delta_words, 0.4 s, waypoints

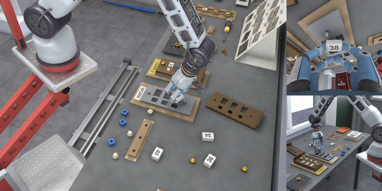R 131 759 739, -21 95 22, -70 1 -71, 34, tips 18 -25 147, 18 25 147, -18 7 142, -18 -7 142. Base. Camera 830, 1 72 69, 100 -1 0

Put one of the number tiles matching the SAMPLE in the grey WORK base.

R right 5 down 14 away 18 ccw 22 close 14t500514496i500480494m500499500r500501500 B500500500
